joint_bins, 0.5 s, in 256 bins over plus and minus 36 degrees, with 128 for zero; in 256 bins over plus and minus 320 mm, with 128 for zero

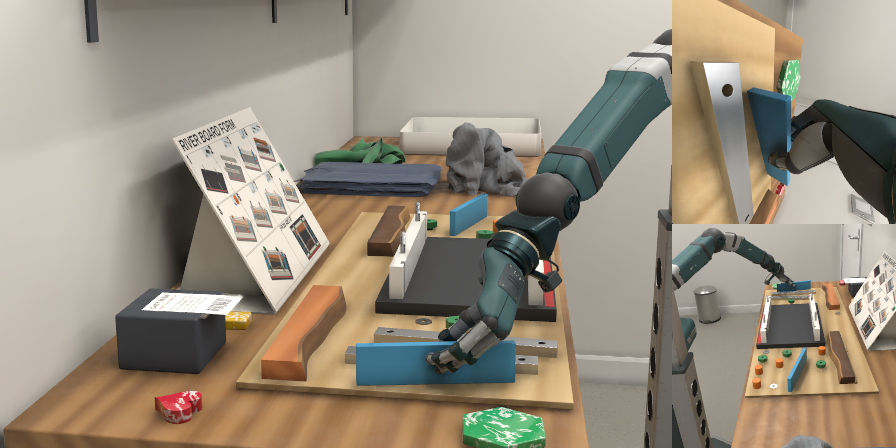R joints 37 57 66 5 -68, 674 -502 46, 5 -75 -66, 97 19 -14, 14, tips 16 31 125, 21 60 126, 5 60 126. Torso joints 595. Base. Camera 1759 -435 462, -96 -17 -23, -17 99 -1

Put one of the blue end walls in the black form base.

128 128 128 128 128 0 128 131 127 128 125 127 128 126 127 128 128 128 128
